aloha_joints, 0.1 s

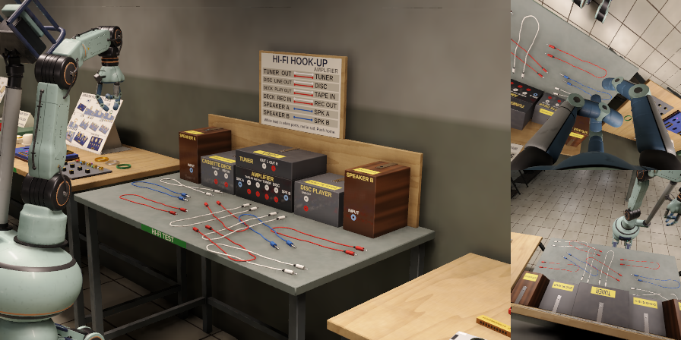R joints -33 -9 81 -6 99 -59, 308 157 382, 0 0 -100, 0 100 0, 29, tips 0 29 102, 17 10 146, -17 10 146. Torso joints 144. Base. Camera -935 -1950 745, 66 71 -24, 73 -68 0
[-0.569, -0.165, 1.408, -0.109, 1.726, -1.028, 0.20, 0.000, 0.029, 0.102, 0.017, 0.010, 0.146, -0.017, 0.010, 0.146, 0.144, 0.000, 0.000, 0.000]

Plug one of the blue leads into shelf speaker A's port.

[-0.582, -0.172, 1.395, -0.117, 1.739, -1.019, 0.20, 0.000, 0.028, 0.102, 0.017, 0.010, 0.146, -0.017, 0.010, 0.146, 0.120, 0.000, 0.000, 0.000]
